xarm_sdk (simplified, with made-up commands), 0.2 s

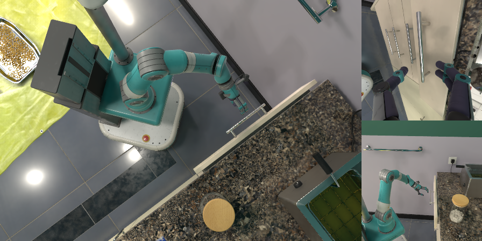R 479 41 87, 59 -43 -68, 52 -43 73, 51, tips 0 -33 122, 10 32 123, -10 32 123. Camera 309 -195 1302, -3 10 -99, 97 25 -1
arm.set_servo_cartesian([478.7, 41.0, 87.0, 132.9, -1.6, 52.1])
arm.set_gripper_position(413)
arm.move_thumb(0.0, -33.5, 122.2)
arm.move_index(9.7, 32.4, 123.0)
arm.move_middle(-9.7, 32.4, 123.0)

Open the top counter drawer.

arm.set_servo_cartesian([484.5, 37.4, 79.9, 134.1, 0.0, 51.1])
arm.move_thumb(0.0, -33.1, 122.3)
arm.move_index(9.7, 32.7, 123.0)
arm.move_middle(-9.7, 32.7, 123.0)
